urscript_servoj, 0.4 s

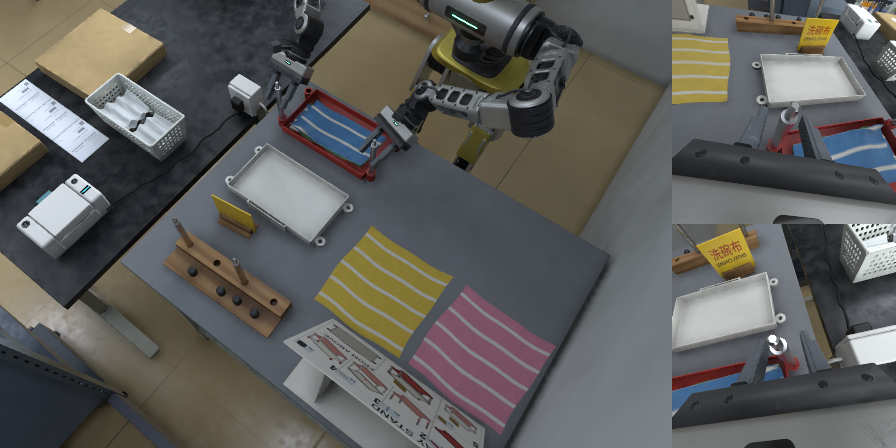R joints 95 79 -106 124 -137 50 -118, 491 -315 117, 74 3 -68, 4 -100 0, 44. L joints 108 16 -122 122 30 -68 115, 470 -5 118, 79 -23 -57, -28 -96 0, 44. Torso joints 335. Base. Camera 1103 428 1236, -34 -30 -89, -65 76 -1
servoj([1.6525, 1.3770, -1.8501, 2.1712, -2.3978, 0.8742, -2.0533]) # right
rq_move(153) # right
servoj([1.8855, 0.2771, -2.1353, 2.1233, 0.5210, -1.1899, 2.0003]) # left
rq_move(153) # left
set_torso([0.335])
set_base([0.000, 0.000, 0.0000])

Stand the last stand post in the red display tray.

servoj([1.6816, 1.4366, -1.8257, 2.2405, -2.3337, 0.9273, -2.0932]) # right
servoj([1.9109, 0.2974, -2.1083, 2.2076, 0.5532, -1.2507, 2.0146]) # left
